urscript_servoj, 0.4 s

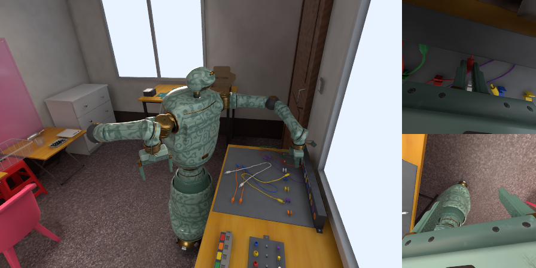R joints 71 109 -38 132 -110 123 -172, 297 -427 259, 0 1 -100, -36 -93 -1, 110. L joints 101 42 -107 76 113 -84 90, 608 312 43, 7 4 -100, 52 -86 0, 12. Torso joints 234. Base. Camera 993 -800 860, -64 60 -48, 70 71 -5
servoj([1.2413, 1.9035, -0.6697, 2.3024, -1.9211, 2.1419, -3.0068]) # right
rq_move(0) # right
servoj([1.7713, 0.7372, -1.8632, 1.3275, 1.9770, -1.4694, 1.5736]) # left
rq_move(228) # left
set_torso([0.234])
set_base([0.000, 0.000, 0.0000])

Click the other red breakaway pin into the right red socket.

servoj([1.7591, 0.7149, -1.8502, 1.2587, 2.0014, -1.4768, 1.5344]) # left
rq_move(255) # left
set_base([0.000, 0.000, -0.0001])
